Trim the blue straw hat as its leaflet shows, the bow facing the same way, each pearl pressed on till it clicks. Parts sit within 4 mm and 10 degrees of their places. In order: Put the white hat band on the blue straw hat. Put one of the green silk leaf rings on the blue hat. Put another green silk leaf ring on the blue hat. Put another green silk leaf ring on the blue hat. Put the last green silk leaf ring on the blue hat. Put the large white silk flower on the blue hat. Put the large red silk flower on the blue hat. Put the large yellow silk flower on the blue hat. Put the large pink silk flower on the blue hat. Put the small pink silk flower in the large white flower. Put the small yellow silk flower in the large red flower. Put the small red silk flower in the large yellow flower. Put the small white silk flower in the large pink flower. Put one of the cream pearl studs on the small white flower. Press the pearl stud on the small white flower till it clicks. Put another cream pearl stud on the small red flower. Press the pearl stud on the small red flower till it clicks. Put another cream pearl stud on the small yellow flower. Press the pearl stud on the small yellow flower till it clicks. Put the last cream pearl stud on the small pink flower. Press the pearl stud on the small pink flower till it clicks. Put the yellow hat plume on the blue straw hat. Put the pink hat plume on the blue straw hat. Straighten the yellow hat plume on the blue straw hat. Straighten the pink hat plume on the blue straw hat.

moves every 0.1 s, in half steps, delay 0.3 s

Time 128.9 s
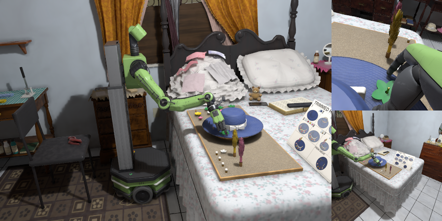C522 R575696649537593493494495400044t515506624i515587625m506543574r490540566e488668699

R499394520500500500500
R496398536500496500500
R495414558500492500500
R492432576500488500500
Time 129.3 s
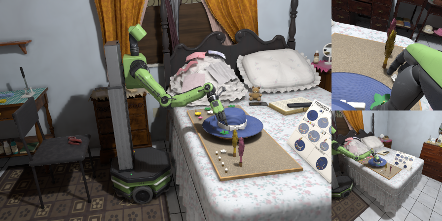C522 R575679650537593492492495400044t515506624i515587625m506543574r490540566e491663698

R492460595500484500500
R491482607502482500500
R492506611501480502500
R492518611502476500500
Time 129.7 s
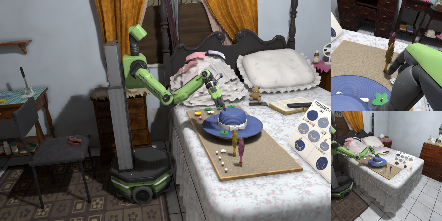C522 R574662663538592494498494400044t515506624i515587625m506543574r490540566e493660698

R493528609500472500500
R493530609500470500500
R493532609501468502500
R494532612502466500500
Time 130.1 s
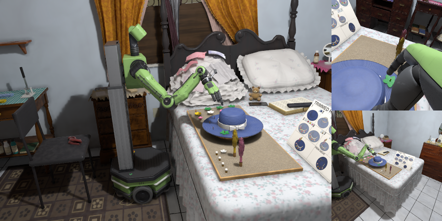C522 R572662685538592500513494401044t515506624i515587625m506543574r490540566e494667703

R495530610502464500500
R495530608502462500500
R496528604500462500500
R495528601500462500500
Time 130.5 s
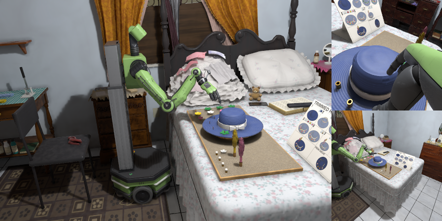C522 R570668707537593508535494407044t515506624i515587625m506543574r490540566e492676712

R493526599500462500500
R495528600502462500500
R495528600502462500500
R495528600502462500500
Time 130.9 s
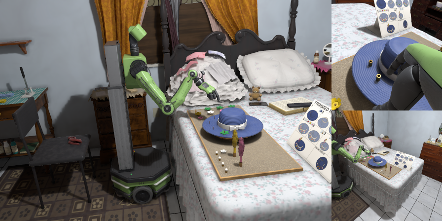C522 R569673728533593518559494419044t515506624i515587625m506543574r490540566e490685723

R493526599500462500500
R494528597500462500500
R493532599502462500500
R495538600502464500500
